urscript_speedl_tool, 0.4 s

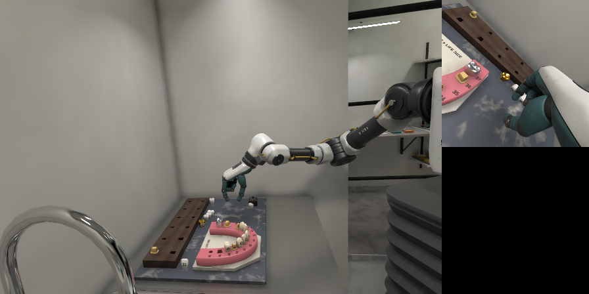R 10 375 917, -10 99 3, -99 -10 3, 15, tips 15 26 124, 15 68 126, 6 44 74, -10 40 66, -22 39 60. Base. Camera 486, -2 19 98, 100 9 0

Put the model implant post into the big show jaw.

speedl(in_tool([-0.062, -0.032, -0.002, 0.02, -0.08, 0.73]), a=5)
rq_move(215)
set_thumb([0.000, 0.000, 0.000])
set_index([0.000, 0.000, 0.000])
set_middle([0.000, 0.000, 0.000])
set_ring([0.000, 0.000, 0.000])
set_little([0.000, 0.000, 0.000])
set_base([0.000, 0.000, 0.000])
